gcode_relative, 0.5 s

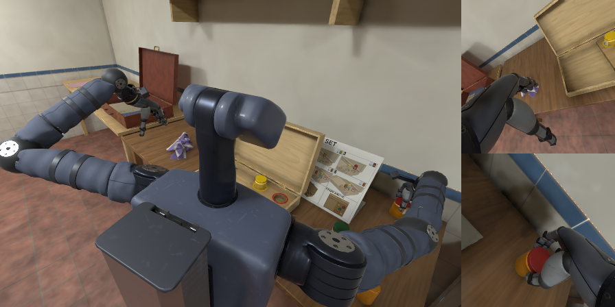R 729 -494 62, 0 0 -100, 100 -3 0, 49, tips 15 14 125, 24 78 126, 6 79 126, -10 40 66, -21 39 59. L 310 452 354, 0 0 -100, -100 0 0, 96, tips 15 12 123, 21 -106 124, 4 -106 125, -13 -107 122, -28 -104 102. Base. Camera -229 -176 708, 76 40 -51, 48 -88 2

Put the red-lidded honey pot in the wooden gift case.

T1 G91 G1 X0.0 Y0.0 Z11.2 A0.0 B0.0 C0.0 S30.6
T1 M100 (thumb) 2.8 36.2 -9.4
T1 M100 (index) -2.0 -22.5 -3.4
T1 M100 (middle) -0.9 -21.6 -5.7
T1 M100 (ring) 0.0 0.0 -4.3
T1 M100 (little) 0.3 0.9 -4.2
